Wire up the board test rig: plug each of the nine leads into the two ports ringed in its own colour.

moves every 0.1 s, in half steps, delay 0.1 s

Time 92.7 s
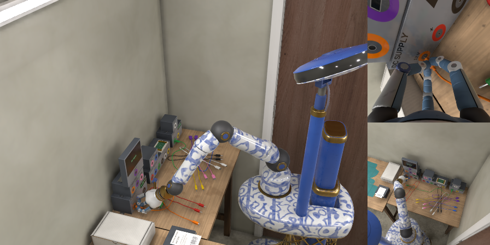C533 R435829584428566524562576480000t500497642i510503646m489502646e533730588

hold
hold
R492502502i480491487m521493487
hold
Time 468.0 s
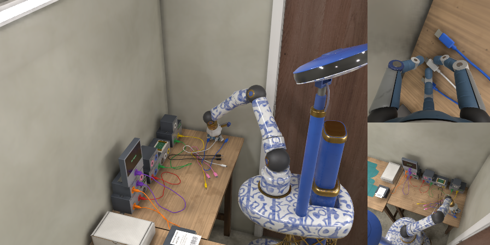C533 R540833727522585549466553422023t500480647i517510646m483509646e581729665

R501504496518504492500
R497504499515502493500t500499501i500501501m499501501
R497502499509500495500t500497501
Ri501502502m498503501
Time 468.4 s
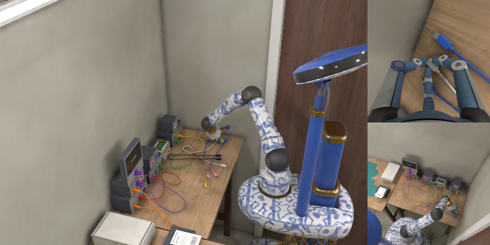C533 R540833726527577558467564431016t500485645i515507645m486507646e576729664

Rm499503501
Ri500503501m499503501
hold
Ri499501500m500502500
R499502498498504501500t500504499i495499498m505499498
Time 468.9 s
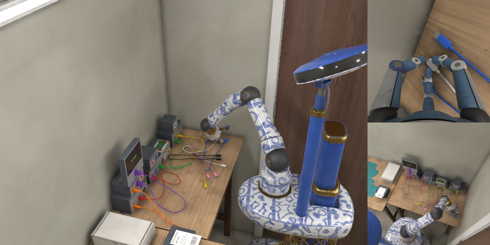C533 R540833726528575560468566432019t500482646i515507646m485508646e575729663

R499502496498506501500t500504498i494498497m506498497
R497502497500506500500t500504498i494498497
Rm505498498
R500500500
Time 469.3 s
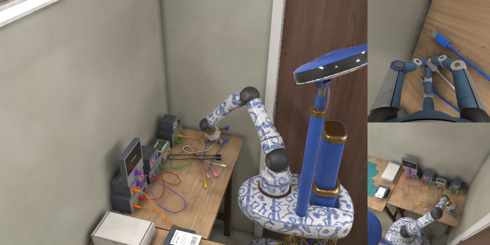C533 R540833725530575558466566433014t500486645i514506645m486507645e574730663

hold
hold
hold
R500500500
hold
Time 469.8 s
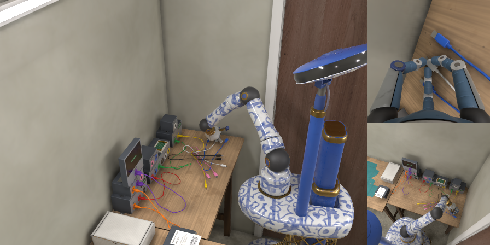C533 R540833726530575558466566433014t500487644i514506645m486506645e574730663

hold
hold
R500496500
R500492500
R500486500
